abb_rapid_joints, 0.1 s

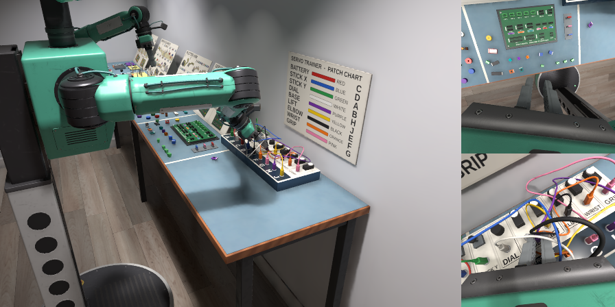R joints 92 14 -119 89 -134 73 -65, 714 -73 83, 66 -26 -71, -37 -93 -1, 10. L joints 121 88 -96 126 -70 95 -157, 410 396 344, 13 -21 -97, -33 -93 16, 19. Torso joints 694. Base. Camera 27 -1152 669, 40 80 -44, 90 -44 0
T_ROB_R: MoveAbsJ [92.1,13.7,-119.2,88.7,-134.3,73.4,-64.9], vmax, fine, tool0;
T_ROB_R: g_MoveTo 10.0;
T_ROB_L: MoveAbsJ [121.1,87.8,-96.2,125.8,-70.0,95.4,-157.1], vmax, fine, tool0;
T_ROB_L: g_MoveTo 18.9;
Set_torso [693.7];
Set_base [0.0,0.0,0.0];

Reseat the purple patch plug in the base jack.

T_ROB_R: MoveAbsJ [92.3,14.5,-119.4,90.3,-134.6,74.0,-64.2], vmax, fine, tool0;
T_ROB_R: g_MoveTo 0.0;
Set_base [-0.1,0.1,0.0];
